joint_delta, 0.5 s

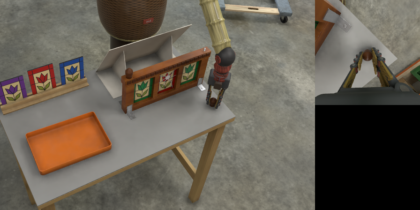R joints -3 56 31 48 1 45 46, 776 44 28, 1 1 -100, 68 73 2, 29. Torso joints 393. Base. Camera 1642 -870 1354, -54 38 -75, 48 87 9

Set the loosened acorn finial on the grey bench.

R499510497493497502505521 B500500500
